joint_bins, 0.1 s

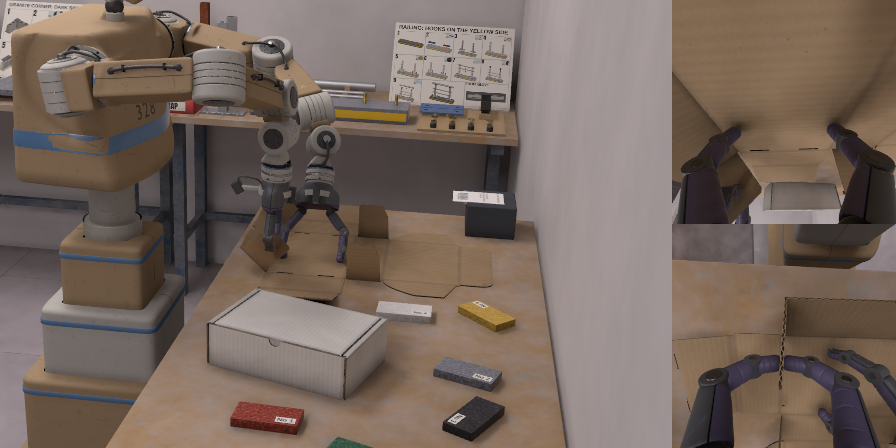R joints 103 14 -114 96 -68 10 82, 382 -152 52, -4 0 -100, 0 100 0, 0, tips 0 -10 130, 0 5 131. L joints 89 -9 -116 54 -39 22 -16, 452 -75 18, -1 -48 -88, 100 0 -1, 101, tips 0 59 146, 0 -59 147. Torso joints 443. Base. Camera 715 -2002 786, -10 94 -34, 99 12 3

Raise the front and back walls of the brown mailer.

128 128 128 128 128 128 128 0 128 128 128 128 128 128 128 128 128 128 128 128 128 173 128 128 128 128 129 127 128 128 128 128
